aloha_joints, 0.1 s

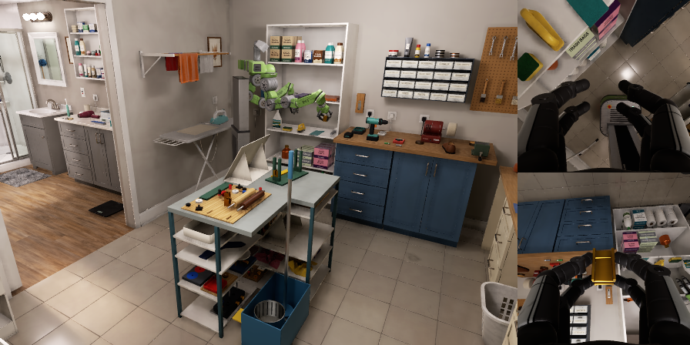R joints 62 18 75 19 110 -154 -110, 449 -542 354, 49 44 -76, -67 74 0, 23, tips 19 -19 146, 18 20 146, -18 20 146, -18 -19 146. L joints 1 -33 85 72 126 140 -145, 486 201 264, 26 0 -97, 0 -100 0, 38, tips 18 27 147, 18 -27 147, -18 -28 147, -18 27 147. Torso joints 817. Base. Camera -793 -2966 896, 26 90 -35, 96 -27 1
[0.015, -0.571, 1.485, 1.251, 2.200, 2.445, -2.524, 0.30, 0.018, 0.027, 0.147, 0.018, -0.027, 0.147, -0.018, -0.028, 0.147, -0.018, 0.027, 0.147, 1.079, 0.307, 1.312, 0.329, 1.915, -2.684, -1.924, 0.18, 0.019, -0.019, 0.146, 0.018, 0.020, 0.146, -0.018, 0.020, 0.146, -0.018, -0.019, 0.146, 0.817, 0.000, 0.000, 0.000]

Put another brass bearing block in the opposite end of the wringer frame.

[0.015, -0.575, 1.486, 1.255, 2.200, 2.445, -2.524, 0.30, 0.018, 0.027, 0.147, 0.018, -0.026, 0.147, -0.018, -0.028, 0.147, -0.018, 0.027, 0.147, 1.084, 0.306, 1.314, 0.326, 1.919, -2.688, -1.925, 0.06, 0.018, 0.001, 0.137, 0.018, -0.008, 0.133, -0.018, -0.008, 0.132, -0.018, 0.008, 0.134, 0.817, 0.000, 0.000, 0.000]
